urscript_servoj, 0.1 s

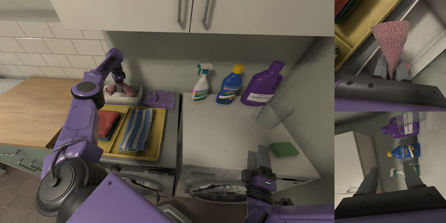R joints 125 18 21 143 -146 -136 110, 463 -133 150, 97 19 17, 17 4 -99, 59. L joints 100 55 71 27 -46 -118 -17, 509 667 97, -15 8 -99, 46 89 0, 18. Torso joints 705. Base. Head 32 46. Camera 119 43 572, 59 37 -72, 53 -85 0
servoj([2.1839, 0.3222, 0.3641, 2.4958, -2.5456, -2.3811, 1.9272]) # right
rq_move(95) # right
servoj([1.7485, 0.9519, 1.2333, 0.4727, -0.8018, -2.0540, -0.2958]) # left
rq_move(206) # left
set_torso([0.705])
set_base([0.000, 0.000, 0.0000])
set_head([0.5590, 0.8040])

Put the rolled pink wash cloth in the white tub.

servoj([1.7115, 0.9177, 1.2180, 0.3954, -0.8527, -2.0169, -0.4928]) # left
rq_move(212) # left
set_base([0.000, 0.000, -0.0001])
